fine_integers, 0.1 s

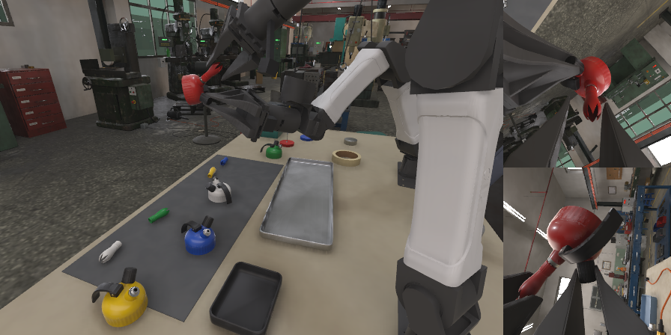R 499 145 263, 54 81 25, 31 9 -95, 17. L 475 145 324, 82 -1 -57, 46 60 66, 36. Camera 178 583 363, 41 -81 -43, -89 -46 1
49935,14472,26316,-13270,2559,-6743,1737,47532,14470,32406,10028,19837,5193,3606

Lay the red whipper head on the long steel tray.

49955,14450,26319,-13268,2565,-6748,736,47667,14383,32768,5239,21132,2659,3606
